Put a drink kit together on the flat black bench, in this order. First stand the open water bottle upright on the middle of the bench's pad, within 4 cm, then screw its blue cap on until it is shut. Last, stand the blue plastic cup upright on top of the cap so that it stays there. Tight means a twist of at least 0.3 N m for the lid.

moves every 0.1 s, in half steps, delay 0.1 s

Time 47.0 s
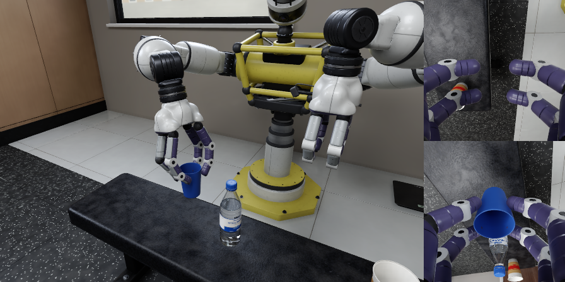C525 R480615432518597481573500569044t530465734i529535734m471535734r471465734e430536561 L577594411500600500552500585046t530536711i529464710m471465710r471536711e690526440

R508394490
R516400485
R523402481
R536410467
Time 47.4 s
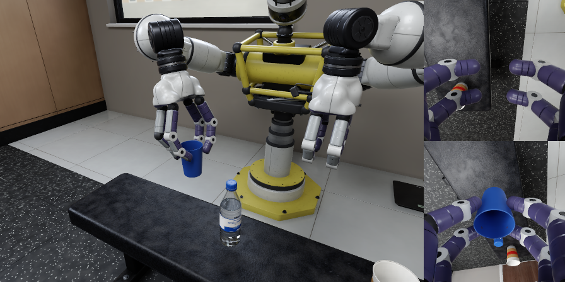C525 R482593430518596481573500568044t530465734i529535734m471535734r471465734e436526559 L577594411500600500552500585046t530536711i529464710m471465710r471536711e690526440

R549424454
R559460446
R562488444
R557502449
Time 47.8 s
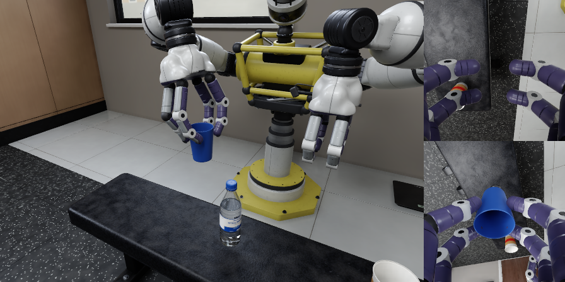C525 R492577421519597482573499569044t530465734i529535734m471535734r471465734e452520549 L577594411500600500552500585046t530536711i529464710m471465710r471536711e690526440

R546504459
R531502470
R518502482
R508502490
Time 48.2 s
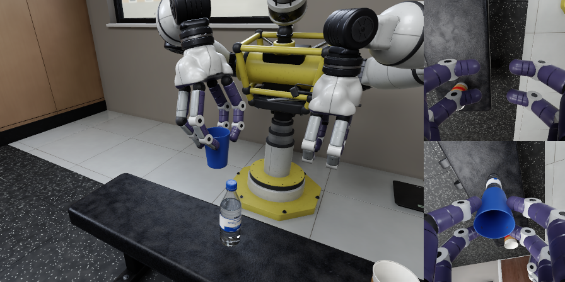C525 R502578412518597483573499569044t530465734i529535734m471535734r471465734e466522540 L577594411500600500552500585046t530536711i529464710m471465710r471536711e690526440

hold
hold
hold
R513502489
